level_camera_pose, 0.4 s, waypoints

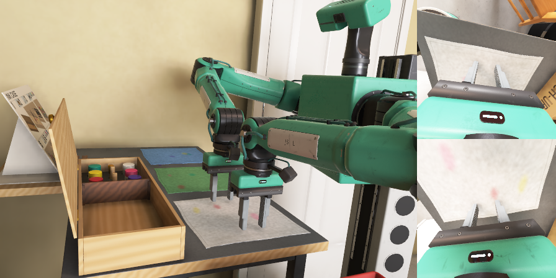R 57 329 850, 0 100 0, -93 0 -36, 40. L 122 328 692, -1 100 0, -93 -1 -36, 39. Base. Camera 351, 1 20 98, 100 -6 0
R514582463500600500407500464040 L530582423499600500407499464039 B500500500

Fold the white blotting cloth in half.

R515584462 L531584423
